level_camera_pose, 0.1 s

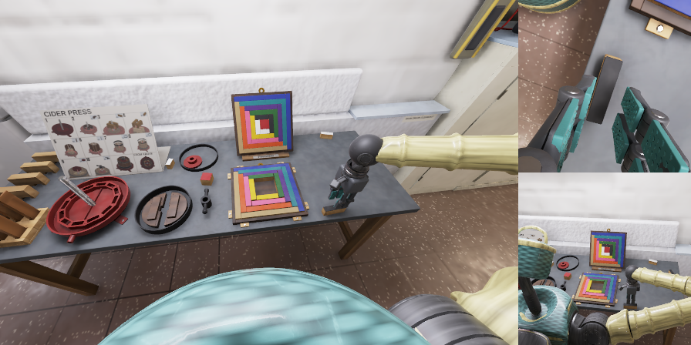R 289 556 384, -1 100 -1, -21 0 98, 30. Base. Camera 1347, 0 73 68, 100 0 0
R572639346499600499479500598030 B500500500

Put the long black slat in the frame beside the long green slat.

R573641346500600500479500598030
